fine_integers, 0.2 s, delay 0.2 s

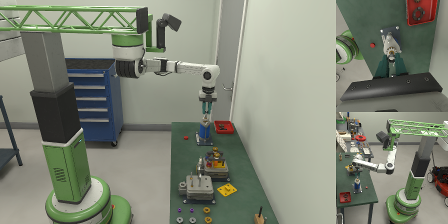R 703 213 188, -1 0 -100, 99 14 -1, 21. Base. Camera 694 -1088 807, -15 89 -44, 99 17 0
70318,21253,18848,-20570,-23690,86,2073,0,0,0

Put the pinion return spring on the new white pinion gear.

70331,21260,16937,-20572,-23690,87,20,5,4,1
